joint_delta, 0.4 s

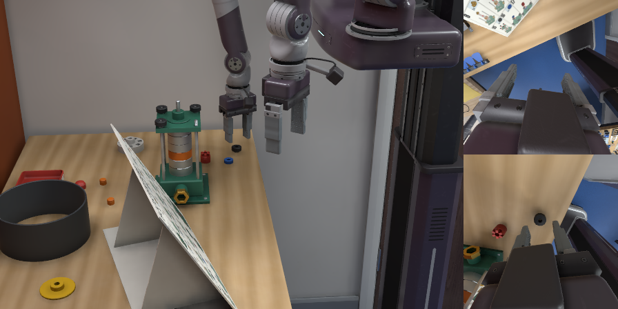R joints 17 67 48 77 0 -12 49, 307 -263 54, 0 0 -100, -91 -42 0, 48. L joints 35 13 41 120 -3 7 -67, 266 334 318, 0 1 -100, -57 -82 0, 94. Torso joints 942. Base. Camera 458 1505 855, -7 -90 -44, -100 8 -1

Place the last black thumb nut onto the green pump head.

R508559481447501514491494 L500500500500501500499500 B500500500
